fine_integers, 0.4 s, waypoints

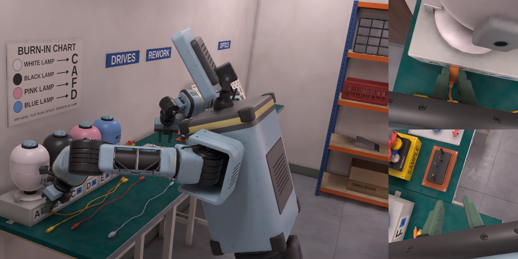R 473 -378 182, 22 -40 -89, -88 -48 0, 34. L 624 245 49, 49 0 -87, -2 -100 -1, 16. Base. Camera -322 1352 807, 34 -90 -28, -92 -38 10
47264,-37785,18225,24426,-14504,5896,3377,62366,24480,4901,-30368,317,-8033,1596,0,0,0

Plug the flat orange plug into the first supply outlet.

47389,-37784,18164,24594,-14385,5818,3377,62660,24480,4945,-30223,208,-8360,40,19,-37,-5
